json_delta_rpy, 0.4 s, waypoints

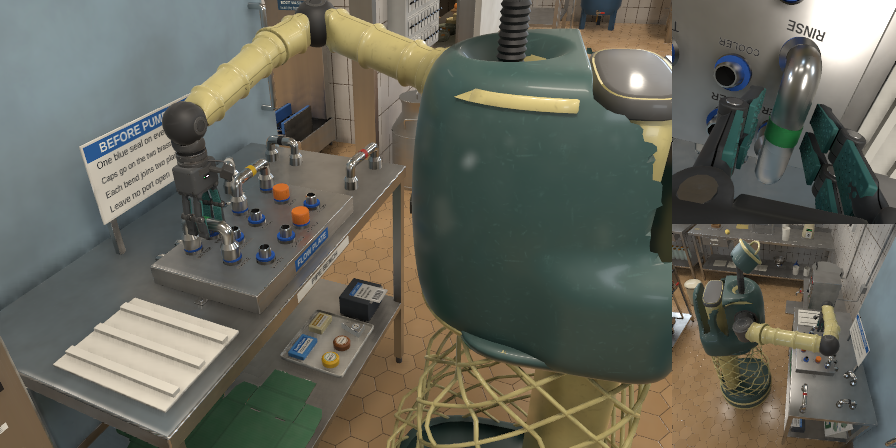R 660 -8 131, 0 0 -100, 17 99 0, 46. Base. Camera 51 925 750, 27 -81 -51, -96 -28 -6

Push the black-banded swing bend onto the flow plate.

{"arm": {"position": {"x": 0.5, "y": -0.7, "z": 3.3}, "rotation": {"roll": 0.0, "pitch": -0.1, "yaw": -0.6}}}
